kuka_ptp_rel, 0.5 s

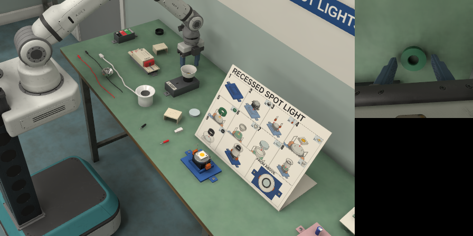R joints 13 54 81 0 45 -99, 675 -146 25, 0 0 -100, 100 -7 0, 65. Torso joints 506. Camera -342 -1278 1086, 48 56 -67, 78 -62 4

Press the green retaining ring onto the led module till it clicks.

PTP_REL {A1 -0.01, A2 0.90, A3 -0.32, A4 -0.01, A5 -0.55, A6 0.02}
GRIP(24.5)
